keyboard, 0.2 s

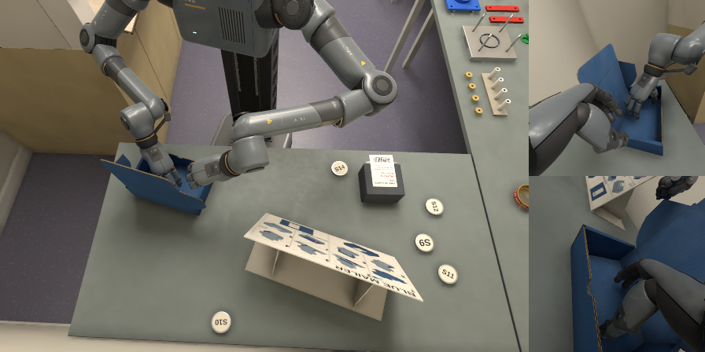R -327 973 450, -6 100 -5, 53 -1 -85, 80, tips 17 -1 124, 28 95 125, 6 95 125, -17 95 121. L -174 817 387, -18 94 30, 95 8 31, 29, tips 17 -24 123, 26 -70 124, 6 -70 125, -15 -70 121. Base. Camera 1020, -1 91 41, 100 1 0

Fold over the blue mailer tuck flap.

R> f20 x1 L> r26 s6 i5 q10 j3
